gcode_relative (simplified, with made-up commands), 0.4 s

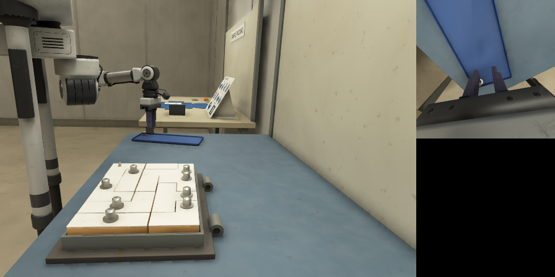R 520 168 67, 0 -2 -100, -65 -76 1, 28. Base. Camera 243 -1010 316, 42 87 -25, 91 -42 3

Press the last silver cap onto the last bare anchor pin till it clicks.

G91 G1 X-17.1 Y53.2 Z-8.7 A0.2 B0.0 C0.0 S27.6
